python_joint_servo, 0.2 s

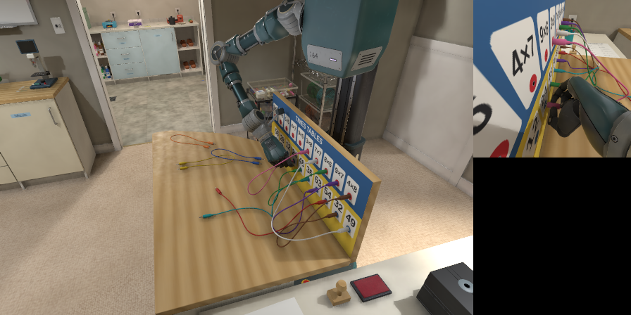R joints 41 57 -111 115 90 -16 -23, 144 -44 75, -54 24 -81, 41 91 0, 0, tips 13 36 105, 19 55 108, 7 45 63, -10 43 56, -22 42 51. Torso joints 858. Base. Camera 771 601 689, -43 -72 -55, -85 53 -4
arm.servo_j([0.714, 0.992, -1.940, 2.015, 1.571, -0.271, -0.406])
arm.gripper.move(0.000)
arm.move_thumb(0.013, 0.036, 0.105)
arm.move_index(0.019, 0.055, 0.108)
arm.move_middle(0.007, 0.045, 0.063)
arm.move_ring(-0.010, 0.043, 0.056)
arm.move_little(-0.022, 0.042, 0.051)
torso.move(0.858)
base.move(0.000, 0.000, 0.000)

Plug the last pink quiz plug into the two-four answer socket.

arm.servo_j([0.680, 1.002, -1.925, 2.009, 1.650, -0.251, -0.468])
arm.move_thumb(0.020, 0.056, 0.092)
arm.move_index(0.023, 0.034, 0.093)
arm.move_ring(-0.010, 0.042, 0.057)
